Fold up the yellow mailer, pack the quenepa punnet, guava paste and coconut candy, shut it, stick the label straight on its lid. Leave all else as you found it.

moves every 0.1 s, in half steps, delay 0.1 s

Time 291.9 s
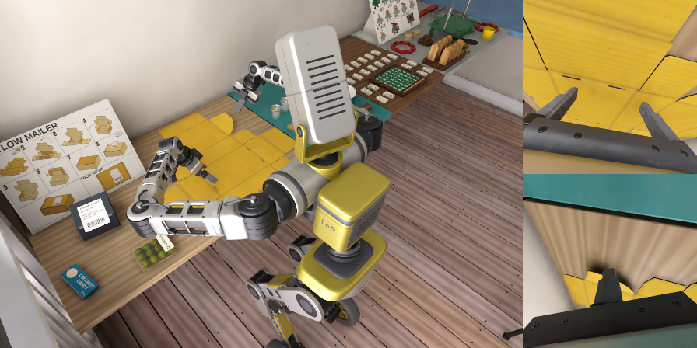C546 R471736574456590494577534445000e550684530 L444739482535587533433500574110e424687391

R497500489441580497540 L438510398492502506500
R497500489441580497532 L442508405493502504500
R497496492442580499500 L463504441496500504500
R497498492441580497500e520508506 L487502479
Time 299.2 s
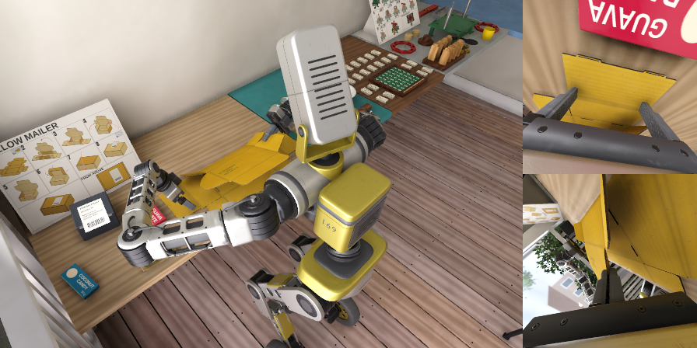C546 R501727513444539427558582499002e596713522 L430744458533590529435500576110e424686372

hold
hold
hold
hold
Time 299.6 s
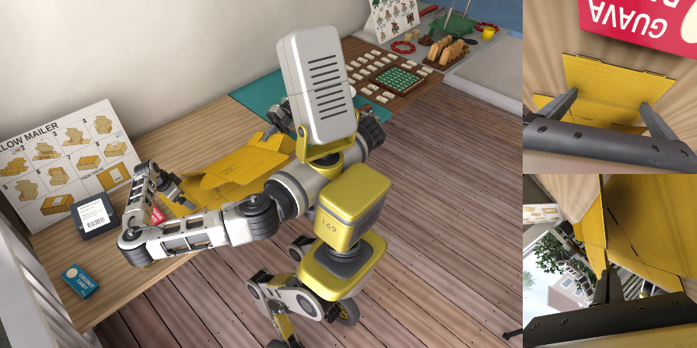C546 R501727513444539427558581499002e596713522 L430744458533590529435500576110e424686372

hold
hold
hold
hold
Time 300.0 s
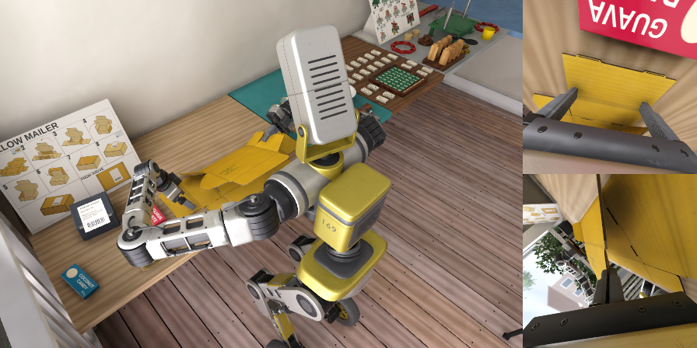C546 R501727513444539427558581499002e596713522 L430744458533590529435500576110e424686372

hold
hold
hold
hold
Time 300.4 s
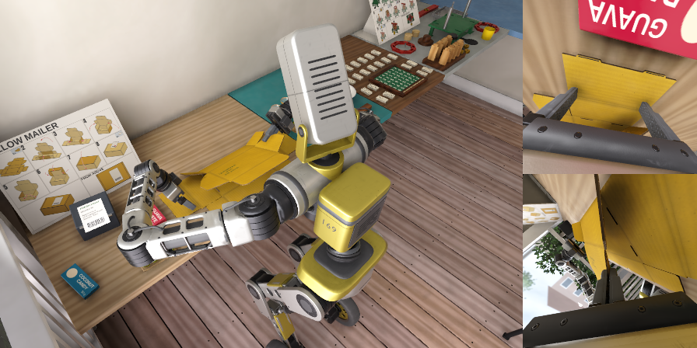C546 R501727513444539427558581499002e596713522 L430744458533590529435500576110e424686372

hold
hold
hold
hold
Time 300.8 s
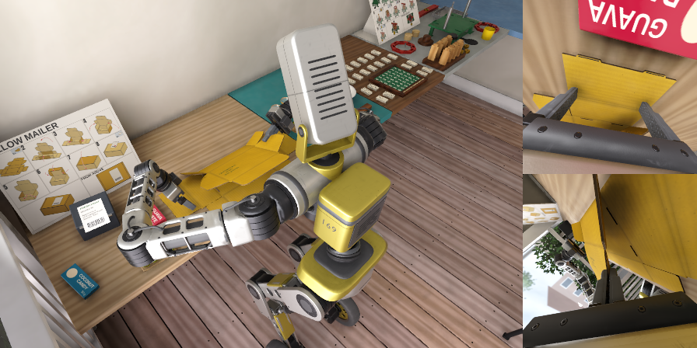C546 R501727513444539427558581499002e596713522 L430744458533590529435500576110e424686372

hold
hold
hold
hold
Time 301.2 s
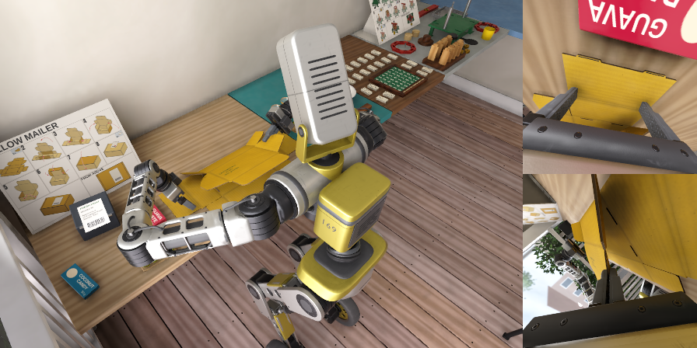C546 R501727513444539427558581499002e596713522 L430744458533590529435500576110e424686372

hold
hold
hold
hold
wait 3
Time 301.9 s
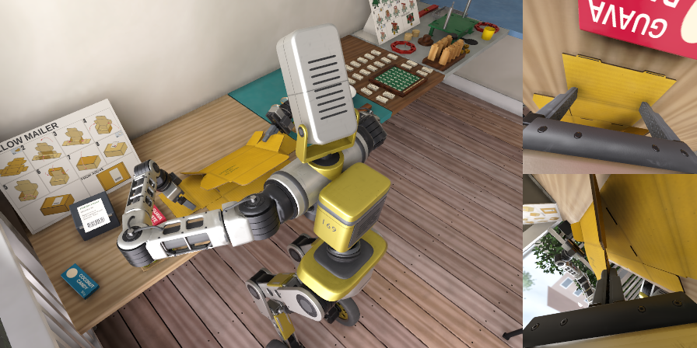C546 R501727513444539427558581499002e596713522 L430744458533590529435500576110e424686372

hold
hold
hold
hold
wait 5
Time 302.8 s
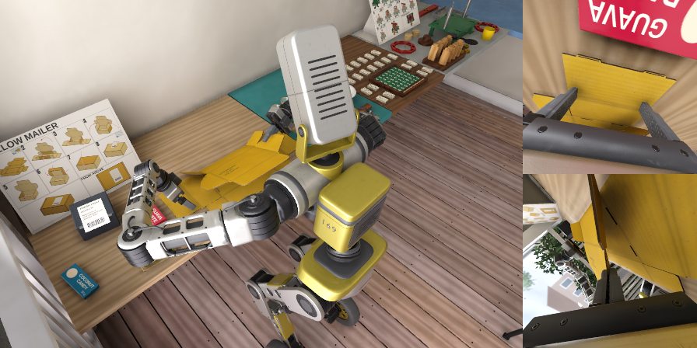C546 R501727513445539427558581499002e596713522 L430744458533590529435500576110e424686372

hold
R483486511472506483500
R469464528445516470500
R455450545431526459500e456492516
R445452555429536452500
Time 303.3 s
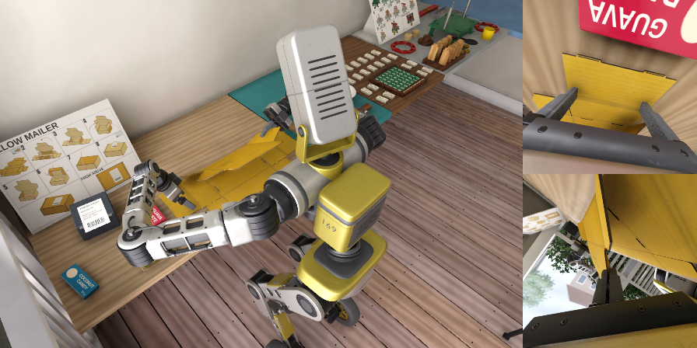C546 R498722516445526421568570476002e591713523 L430744458533590529435500576110e424686372

R435462568432536441500
R429474574436530434500
R431488572445520434500
R435502565455512438500
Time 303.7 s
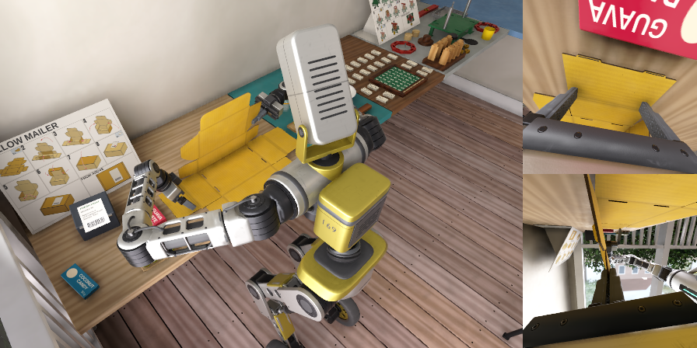C546 R488714528437513423577525441002e579710527 L430744458533590529435500576110e424686372

R448510552467508448540
R469510534486504463540
R500498540503504472536 L497522497
R541480569517506472500 L497494497
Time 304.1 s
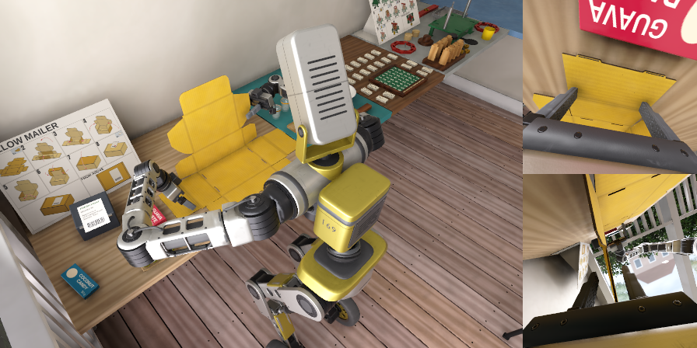C546 R478714539439516423575481437042e562702529 L430744458533590529434500575110e424686372

R558482583524504476500 L508474508501510510500
R544508561527500484500 L533466538508542525500e493484535
R521536535527496493460 L550476561513566538500e492486565
R508550525527494496460 L554484571514576542500e493486578
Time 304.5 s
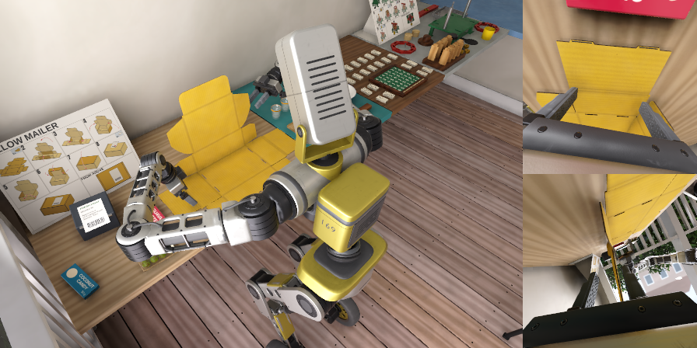C546 R487712552441535427571480432042e561692532 L432740461529592527445493583110e424685375

R501552518528494497466 L554490568510578541500
R496552513528494497500 L552494566506580540500
R493552510525494497500 L551500565500582537500
R489552508525494497500 L547508564493582535500
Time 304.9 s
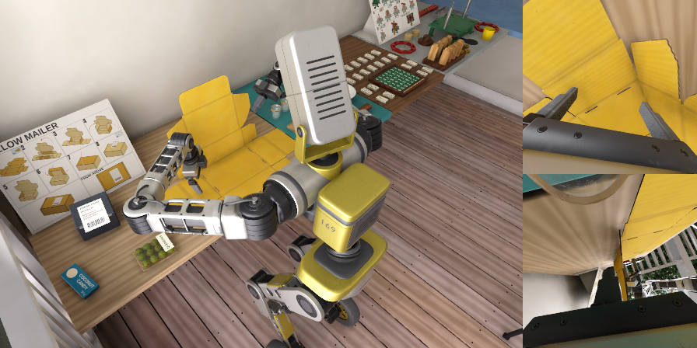C546 R488724556446553435574493433000e557690532 L445737477512597520512478597110e423683393

R490542507521494496500 L545514562489580534500
R496522504 L544514561486580534500e540482607
R499506501503500500500 L534512548487566527500
L517506525494536514500
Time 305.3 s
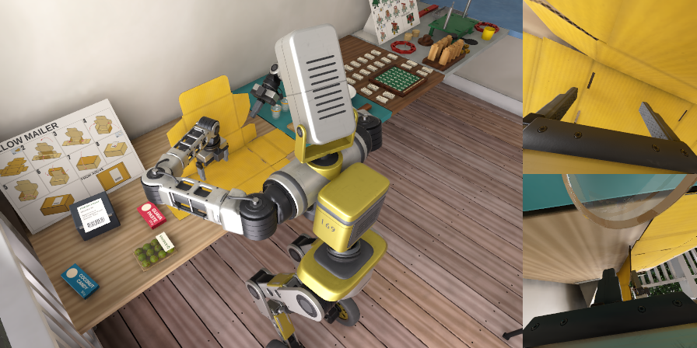C546 R487731557449561439576499435000e554691531 L455740491496600509568496573110e430680416

L504504507
L500502500500500500500
hold
hold
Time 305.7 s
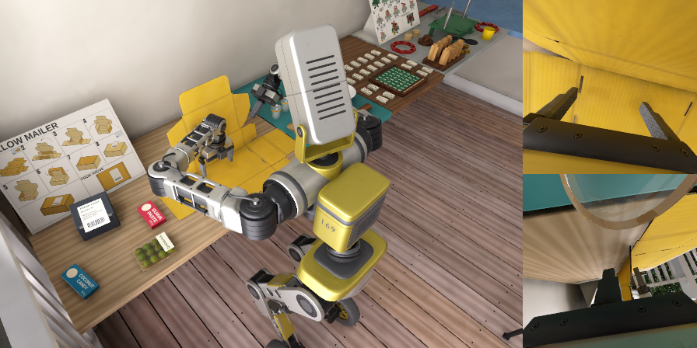C546 R487731557448561440576500435000e555691531 L456740492493599508574500567110e433679422

R493512487504500499500 L503514497
R486522475507500499500e535520504 L507528496500502500500
R484528470508500500500e538520504 L507530499
R484528470508500500500 L504524499
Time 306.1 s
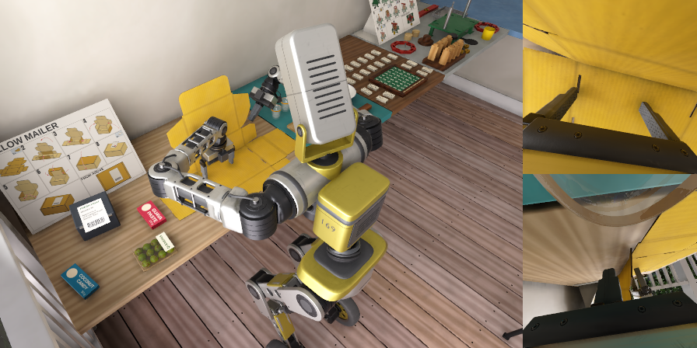C546 R485734554449563442576502435000e559693531 L457744492493599508575500566110e433681422

R484528470507500499500 L500522500
R489524472507502499500 L500528500
R507506470504510501500 L500530500
R531486469499520504500
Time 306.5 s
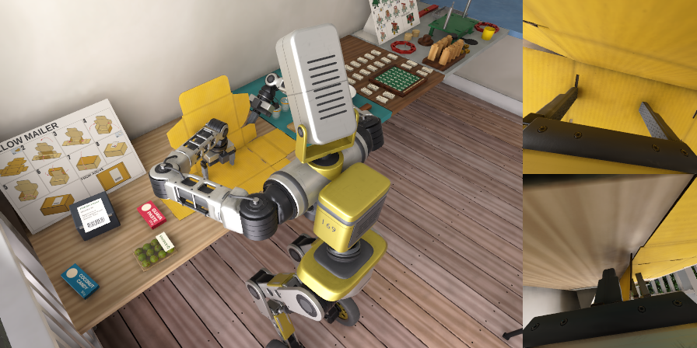C546 R482739547449567446575505434000e564697531 L457745492493599508575500566110e433682422

R545474466496526504500
R544478450493526507500
R540488432490524510500
R527500419489520514500
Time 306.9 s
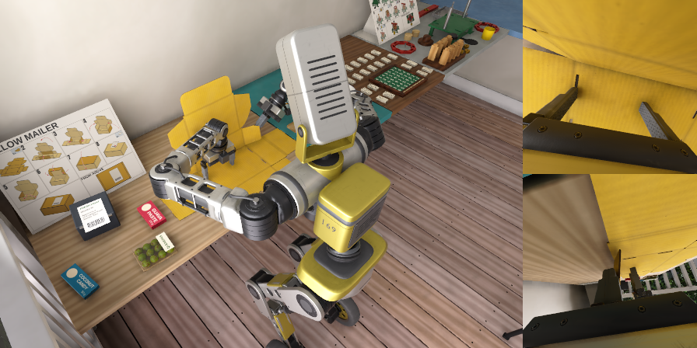C546 R490735540438564454563506423000e587699531 L457745492493599508575500566110e433682422

R507506414490518516500
R476508425492518514500
R448506445492520511500e497512497
R432510463493522510500e473514504
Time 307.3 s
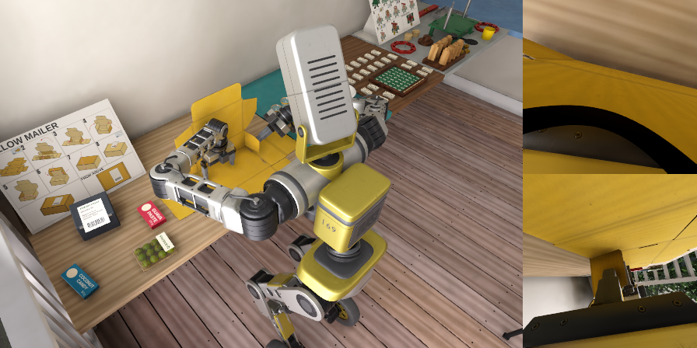C546 R492735523425554461550507413000e602700527 L457745492493599508575500566110e433682422

R431510479496524507500
R435514492497522506500
R446514503499516504500
R508504514501494499500
